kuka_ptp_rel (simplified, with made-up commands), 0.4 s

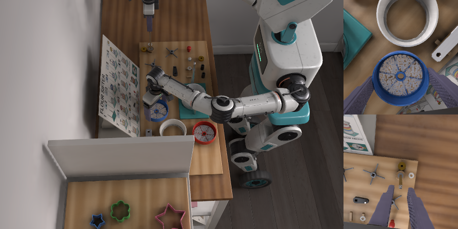R joints 111 25 -111 47 -68 94 -159, 611 -276 195, 0 0 -100, -3 -100 0, 28. L joints 97 15 -103 58 102 -83 1, 593 123 74, 0 0 -100, 64 76 0, 108. Torso joints 326. Base. Camera 602 1020 1569, -5 -50 -86, -100 5 2

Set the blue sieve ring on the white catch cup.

L: PTP_REL {A1 6.74, A2 -0.13, A3 2.73, A4 6.01, A5 2.98, A6 -5.74, A7 6.30}
L: GRIP(98.6)
